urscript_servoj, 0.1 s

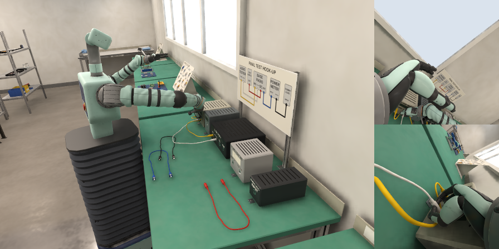R joints 78 34 -87 62 120 -38 -44, 598 -54 887, 23 -4 -97, 20 98 0, 0, tips 17 31 90, 16 49 91, 5 37 53. L joints 31 66 -1 117 121 -32 80, 465 196 1312, -2 -98 18, -100 2 3, 81, tips 13 10 103, 18 -89 104, 3 -89 105. Torso joints 296. Base. Camera -135 -1375 1553, 40 82 -42, 88 -46 -7
servoj([1.3575, 0.5905, -1.5232, 1.0819, 2.0939, -0.6557, -0.7599]) # right
rq_move(255) # right
set_thumb([0.017, 0.031, 0.090]) # right
set_index([0.016, 0.049, 0.091]) # right
set_middle([0.005, 0.037, 0.053]) # right
servoj([0.5485, 1.1521, -0.0180, 2.0398, 2.1109, -0.5651, 1.3992]) # left
rq_move(0) # left
set_thumb([0.013, 0.010, 0.103]) # left
set_index([0.018, -0.089, 0.104]) # left
set_middle([0.003, -0.089, 0.105]) # left
set_torso([0.296])
set_base([0.000, 0.000, 0.0000])

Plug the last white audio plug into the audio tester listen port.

servoj([1.3471, 0.5808, -1.4976, 1.0372, 2.1192, -0.6831, -0.7954]) # right
set_thumb([0.017, 0.047, 0.080]) # right
set_index([0.019, 0.032, 0.080]) # right
set_middle([0.005, 0.038, 0.052]) # right
servoj([0.5578, 1.1494, -0.0286, 2.0333, 2.1065, -0.5648, 1.3998]) # left
set_base([0.000, 0.000, 0.0001])
